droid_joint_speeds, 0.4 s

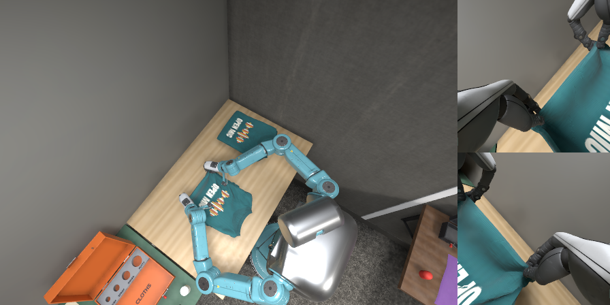R joints 97 27 -97 89 40 -56 71, 662 -81 126, 22 4 -97, 96 16 22, 0, tips 17 37 125, 21 52 126, 6 51 125. L joints 68 29 -54 92 31 -67 38, 662 132 126, 22 -5 -98, -95 22 -22, 1, tips 17 -36 125, 21 -53 126, 4 -52 126. Torso joints 239. Base. Camera 288 230 1385, 25 -34 -91, -83 -55 -2

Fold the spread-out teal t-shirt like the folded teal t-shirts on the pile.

[-0.10, -0.15, -0.01, -0.39, 0.04, 0.20, -0.16, 1.00, 0.000, 0.000, 0.000, 0.000, 0.000, 0.000, 0.000, 0.000, 0.000, 0.01, -0.13, -0.03, -0.37, -0.01, 0.24, -0.13, 1.00, 0.000, 0.000, 0.000, 0.000, 0.000, 0.000, 0.000, 0.000, 0.000, 0.000, 0.000, 0.000, 0.000]
